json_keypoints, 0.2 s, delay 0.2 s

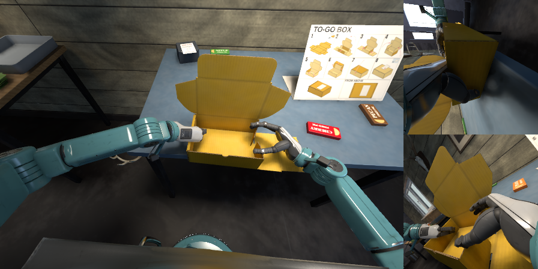R 467 -154 886, 0 99 -12, 99 1 13, 81, tips 16 0 125, 21 96 126, 3 96 125. L 520 59 828, 70 -2 -72, 3 100 0, 8, tips 17 -34 124, 17 -56 123, 5 -57 124. Base. Head 4 54. Camera 151 5 1324, 59 4 -81, 7 -100 0
{"right": {"points": [466.9, -273.2, 900.6, 417.4, -154.7, 879.4, 517.5, -153.5, 892.5], "thumb": [15.8, 0.1, 124.8], "index": [20.8, 95.7, 125.6], "middle": [2.9, 96.4, 125.4]}, "left": {"points": [436.4, 62.1, 914.0, 520.7, 73.2, 828.2, 519.8, 45.7, 828.2], "thumb": [16.7, -33.8, 123.9], "index": [17.0, -55.8, 123.4], "middle": [4.6, -56.9, 123.6]}, "base": [0.0, 0.0, 0.000], "head": [0.070, 0.942]}

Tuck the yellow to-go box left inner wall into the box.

{"right": {"points": [467.4, -273.0, 892.6, 416.5, -154.4, 871.5, 519.5, -153.4, 884.4], "thumb": [6.8, -2.1, 123.8], "index": [20.7, 95.9, 125.9], "middle": [0.7, 96.2, 125.2]}, "left": {"points": [431.8, 65.5, 899.7, 521.1, 75.7, 818.9, 519.9, 47.1, 819.0], "thumb": [14.7, -32.3, 124.7], "index": [21.6, -57.1, 125.4], "middle": [3.6, -55.4, 125.5]}, "head": [0.072, 0.942]}
